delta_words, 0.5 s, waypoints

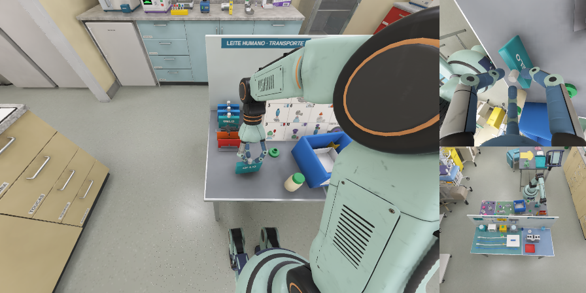R 119 491 290, 6 91 -41, 79 20 58, 33, tips 0 -25 146, 21 12 147, -21 12 147. Base. Head -3 55. Camera 593, 0 82 58, 100 0 0

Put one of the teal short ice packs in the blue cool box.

R down 10 tipaway 0 close 9t500504500i497498499m503498500
